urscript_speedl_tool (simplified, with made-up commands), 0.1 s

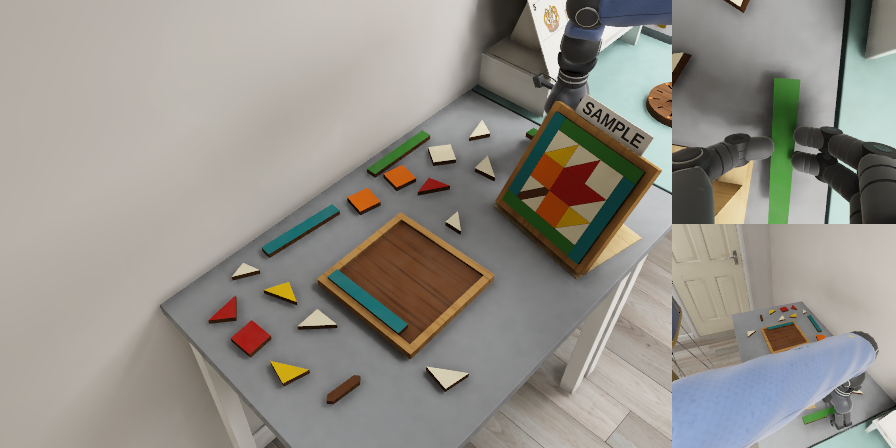R 443 1012 1130, 0 100 0, 77 0 64, 19, tips 0 -22 159, 15 19 160, -15 19 160. Base. Camera 1045, -4 74 67, 100 6 0

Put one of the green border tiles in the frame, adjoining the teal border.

speedl(in_tool([0.151, -0.098, -0.070, 0.00, 0.03, 0.58]), a=5)
rq_move(248)
set_thumb([0.000, 0.000, 0.000])
set_index([0.000, 0.000, 0.000])
set_middle([0.000, 0.000, 0.000])
set_base([0.000, 0.000, 0.00])
